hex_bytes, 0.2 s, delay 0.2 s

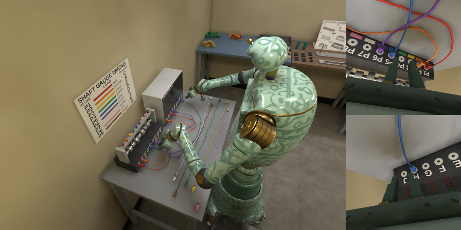R 75 932 1204, -51 76 40, -63 -2 -77, 23. L -131 929 709, -63 77 7, -11 0 -99, 23. Base. Camera 1014, -3 68 73, 100 5 0

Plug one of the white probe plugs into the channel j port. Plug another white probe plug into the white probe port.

85E6F178B93A80A970CB085591C79A6CA7FB695CB2800800800
